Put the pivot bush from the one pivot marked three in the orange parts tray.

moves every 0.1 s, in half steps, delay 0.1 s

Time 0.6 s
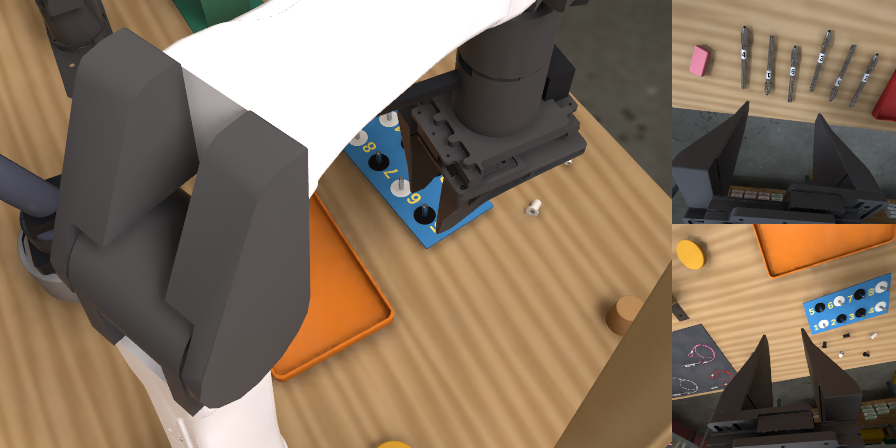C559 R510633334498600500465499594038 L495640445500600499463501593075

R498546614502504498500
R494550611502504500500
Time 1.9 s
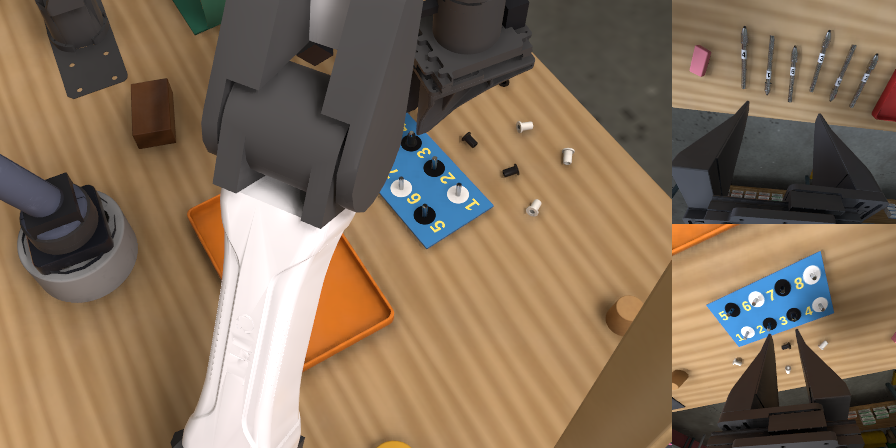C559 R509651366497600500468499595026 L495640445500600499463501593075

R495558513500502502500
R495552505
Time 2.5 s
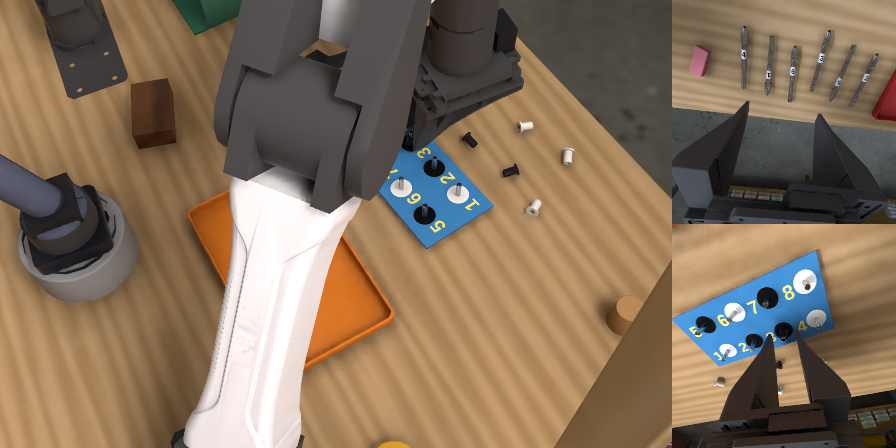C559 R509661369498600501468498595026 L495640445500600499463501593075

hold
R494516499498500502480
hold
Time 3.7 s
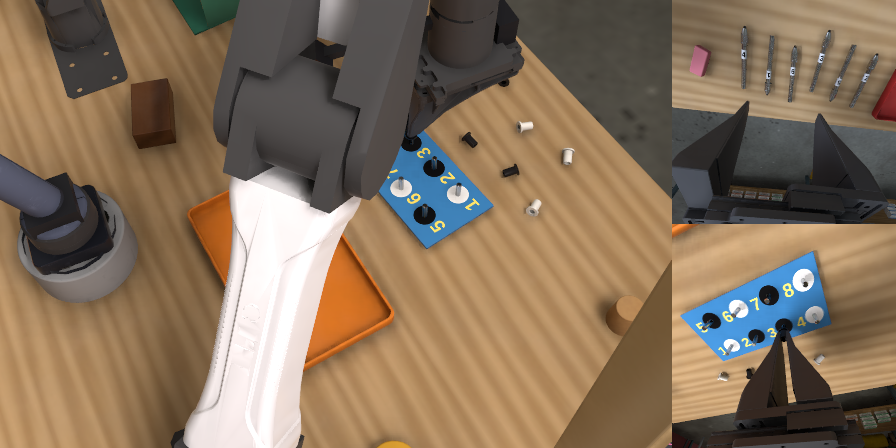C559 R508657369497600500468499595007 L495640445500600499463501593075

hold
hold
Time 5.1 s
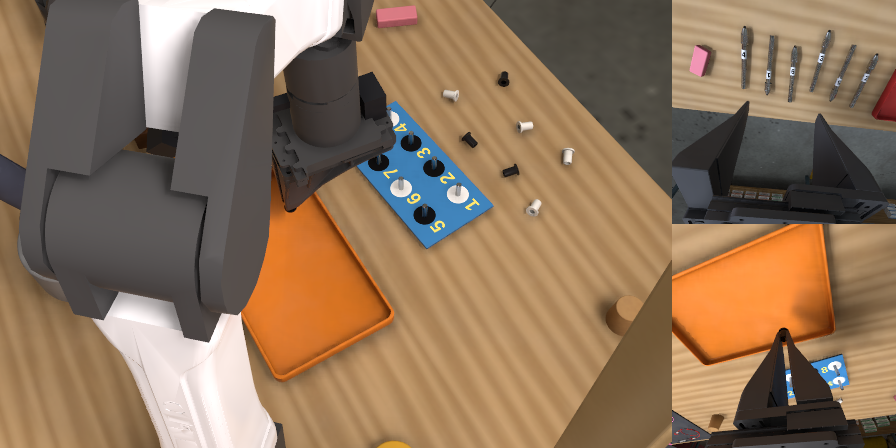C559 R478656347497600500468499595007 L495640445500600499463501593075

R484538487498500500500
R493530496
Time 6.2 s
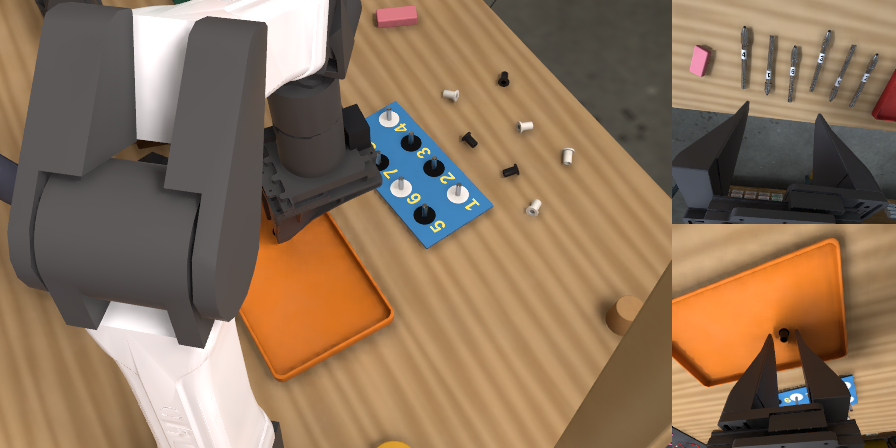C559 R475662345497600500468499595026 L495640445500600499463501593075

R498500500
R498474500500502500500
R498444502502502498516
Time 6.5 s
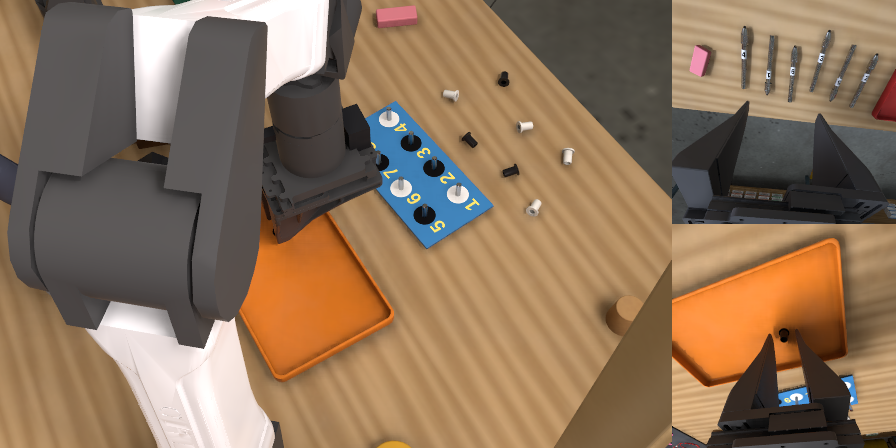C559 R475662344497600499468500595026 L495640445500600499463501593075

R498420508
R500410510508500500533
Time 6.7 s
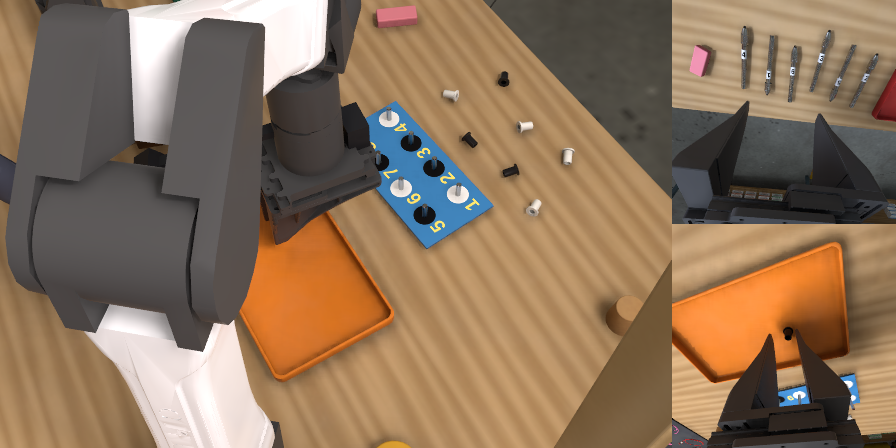C559 R475659343497600498469501595026 L495640445500600499463501593075

R499412506506500499500
R500424502504500499540
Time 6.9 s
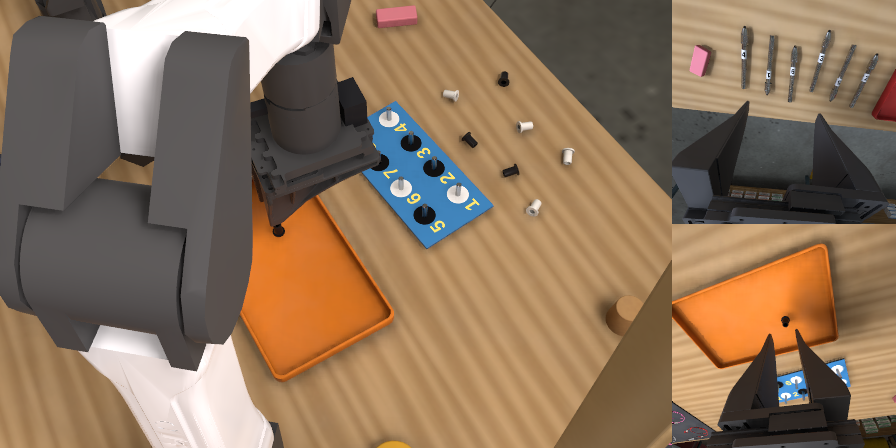C559 R475649344497600500469499595035 L495640445500600499463501593075

R502440502502500498529
R502458502
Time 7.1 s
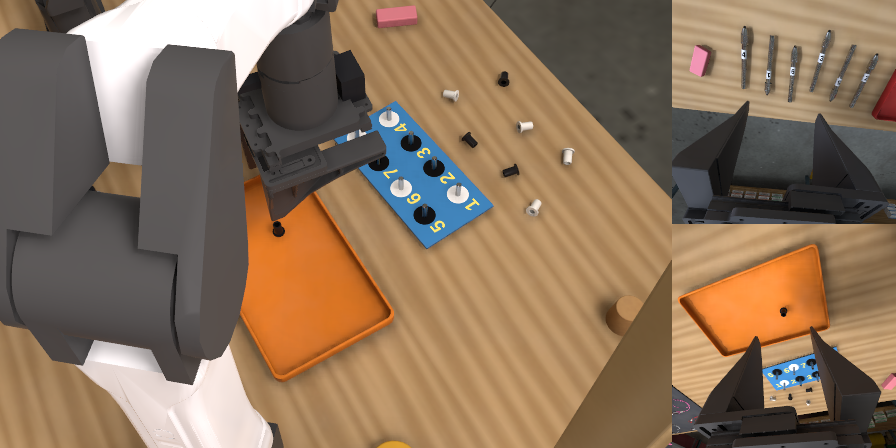C559 R475643344497600500468499595074 L495640445500600499463501593075

hold
hold
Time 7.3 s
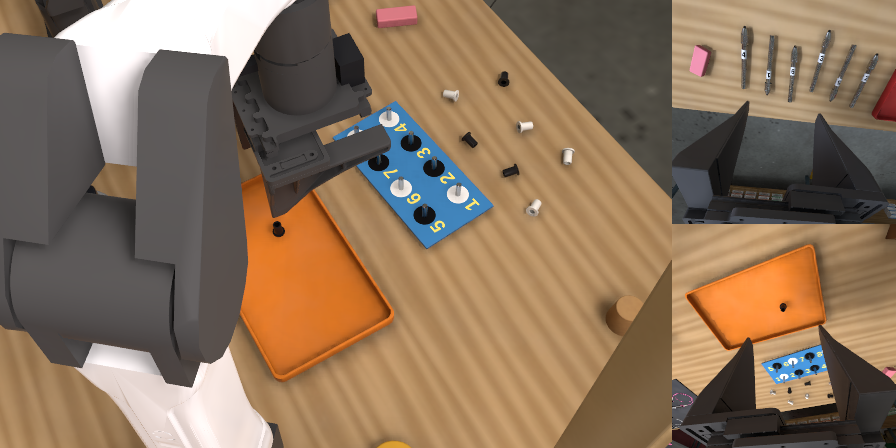C559 R475640345497600500468499595075 L495640445500600499463501593075

hold
hold
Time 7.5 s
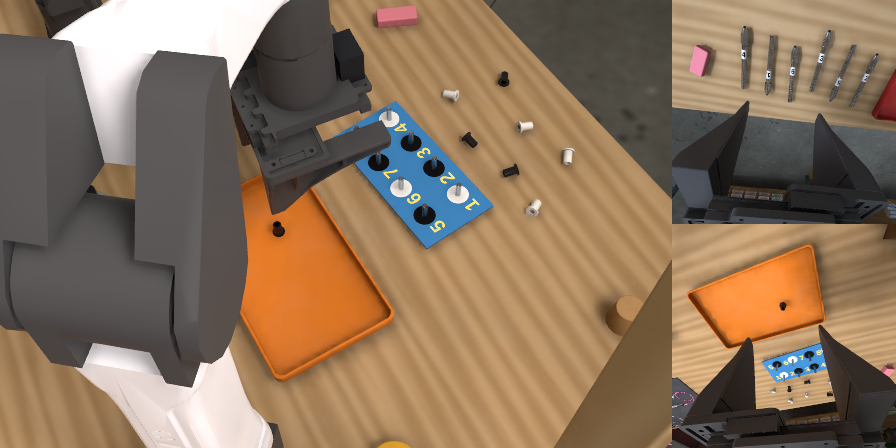C559 R475640345497600500468499595075 L495640445500600499463501593075

R500490500
hold
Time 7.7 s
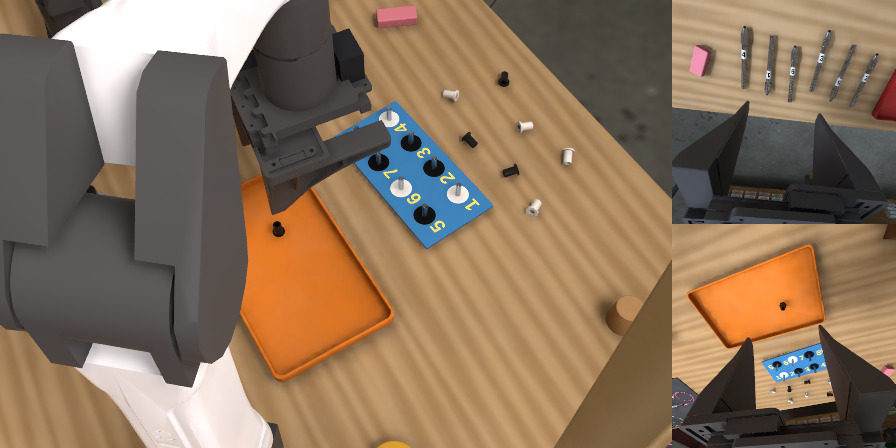C559 R475640345497600500468499595075 L495640445500600499463501593075

hold
hold
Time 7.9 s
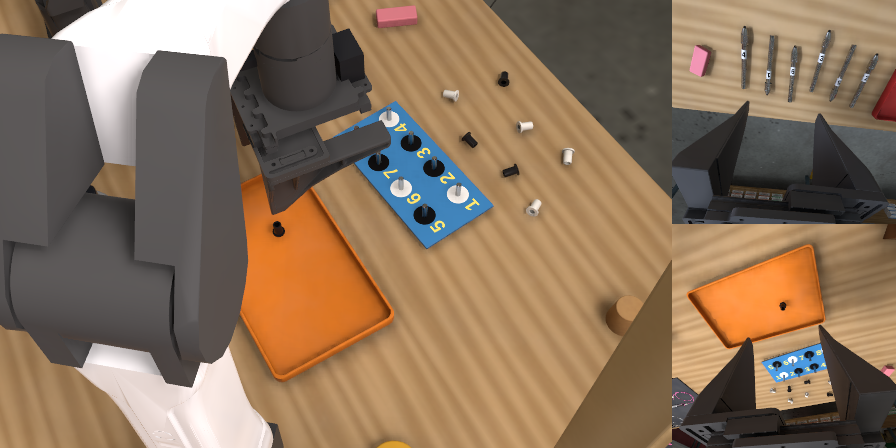C559 R475640345497600500468499595075 L495640445500600499463501593075

hold
hold
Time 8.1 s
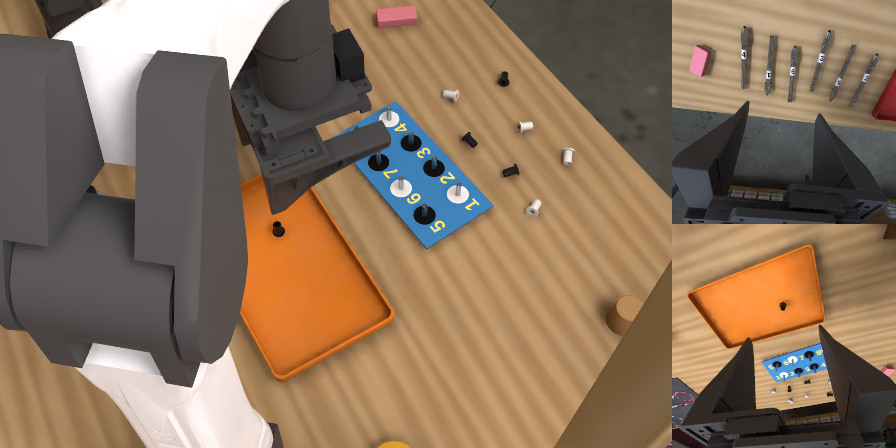C559 R475640345497600500468499595075 L495640445500600499463501593075

hold
hold
hold
hold
hold
hold
hold
hold
hold
R500490500
done
